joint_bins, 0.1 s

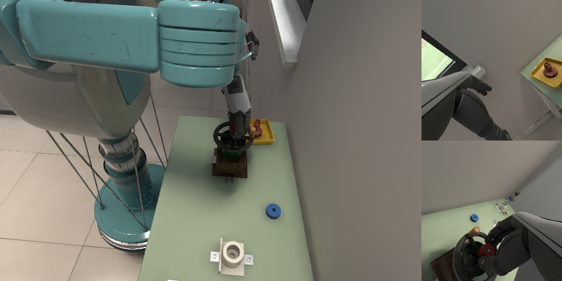R joints 103 19 -112 111 78 -105 163, 425 -146 955, 0 0 -100, 32 -95 0, 27, tips 15 25 124, 24 67 124, 7 68 125. L joints 43 36 -42 136 27 -108 57, 422 164 985, 0 0 -100, -100 0 0, 96, tips 15 12 123, 21 -106 124, 4 -106 125. Torso joints 328. Base. Camera 386 -590 1387, -3 67 -74, 100 8 2

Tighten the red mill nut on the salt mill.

132 127 127 129 132 129 129 80 128 126 128 128 129 129 128 130 128 128 128 128 128 128 128 128 255 128 128 128 128 128 128 128 128 128 128 128 128 128
